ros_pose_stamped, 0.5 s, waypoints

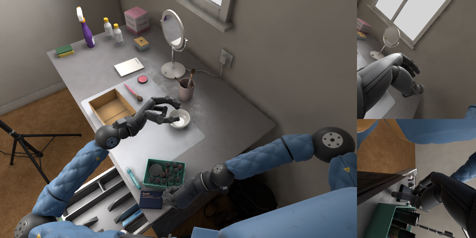R 312 224 82, 31 66 -68, -91 42 0, 7, tips 17 35 124, 25 59 125, 6 57 125, -13 40 61. L 505 236 318, 13 -98 -15, -99 -11 -8, 33, tips 17 -22 124, 26 -72 125, 6 -72 125, -13 -40 67. Camera 107 182 847, 57 6 -82, 14 -99 2
right_pose: {position: {x: 0.3115, y: 0.2239, z: 0.0820}, orientation: {x: -0.494, y: 0.774, z: 0.213, w: 0.335}}
right_gripper: {position: 0.0070}
right_thumb: {thumb_x: 0.0166, thumb_y: 0.0347, thumb_z: 0.1237}
right_index: {index_x: 0.0246, index_y: 0.0591, index_z: 0.1247}
right_middle: {middle_x: 0.0056, middle_y: 0.0572, middle_z: 0.1249}
right_ring: {ring_x: -0.0132, ring_y: 0.0404, ring_z: 0.0610}
left_pose: {position: {x: 0.5049, y: 0.2357, z: 0.3182}, orientation: {x: 0.549, y: -0.525, z: 0.506, w: 0.409}}
left_gripper: {position: 0.0334}
left_thumb: {thumb_x: 0.0170, thumb_y: -0.0219, thumb_z: 0.1236}
left_index: {index_x: 0.0258, index_y: -0.0717, index_z: 0.1248}
left_middle: {middle_x: 0.0056, middle_y: -0.0720, middle_z: 0.1246}
left_ring: {ring_x: -0.0131, ring_y: -0.0402, ring_z: 0.0670}

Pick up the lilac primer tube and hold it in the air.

right_pose: {position: {x: 0.3073, y: 0.2129, z: 0.1379}, orientation: {x: -0.488, y: 0.777, z: 0.216, w: 0.333}}
right_gripper: {position: 0.0000}
right_thumb: {thumb_x: 0.0177, thumb_y: 0.0459, thumb_z: 0.1206}
right_index: {index_x: 0.0245, index_y: 0.0536, index_z: 0.1230}
right_middle: {middle_x: 0.0056, middle_y: 0.0504, middle_z: 0.1220}
right_ring: {ring_x: -0.0133, ring_y: 0.0414, ring_z: 0.0573}
left_pose: {position: {x: 0.5049, y: 0.2357, z: 0.3181}, orientation: {x: 0.549, y: -0.525, z: 0.506, w: 0.409}}
left_gripper: {position: 0.0339}
left_thumb: {thumb_x: 0.0165, thumb_y: -0.0212, thumb_z: 0.1242}
left_index: {index_x: 0.0254, index_y: -0.0720, index_z: 0.1248}
left_middle: {middle_x: 0.0056, middle_y: -0.0718, middle_z: 0.1249}
left_ring: {ring_x: -0.0131, ring_y: -0.0402, ring_z: 0.0671}
